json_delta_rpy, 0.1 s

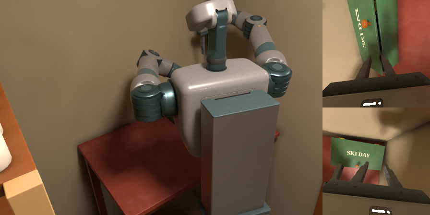R 811 -283 386, 10 -8 -99, 28 -95 10, 59. L 645 -88 152, 73 21 -64, -62 -18 -77, 38. Base. Camera -761 368 980, 85 -18 -50, -25 -97 -7

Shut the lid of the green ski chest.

{"left": {"position": {"x": -1.0, "y": -0.3, "z": -1.2}}}
